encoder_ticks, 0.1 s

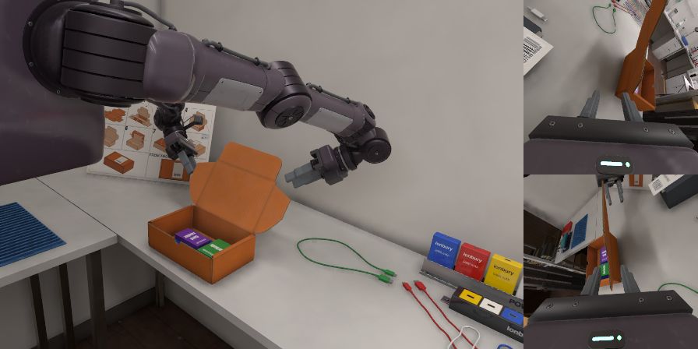R joints 80 9 -141 13 -42 103 57, 601 -158 1001, -38 74 -55, 83 1 -56, 36. L joints 73 18 -120 20 -56 80 46, 587 185 919, -18 -80 -57, -81 -21 55, 40. Torso joints 821. Base. Camera -207 -679 1387, 74 57 -37, 63 -77 8
2957,2147,442,2195,1569,3223,2693,36,2884,2254,683,2278,1412,2961,2575,40,821,0,0,2048

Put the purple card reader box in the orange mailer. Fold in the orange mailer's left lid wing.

2981,2173,494,2287,1511,3145,2648,36,2883,2253,683,2277,1415,2962,2577,40,821,0,0,2048
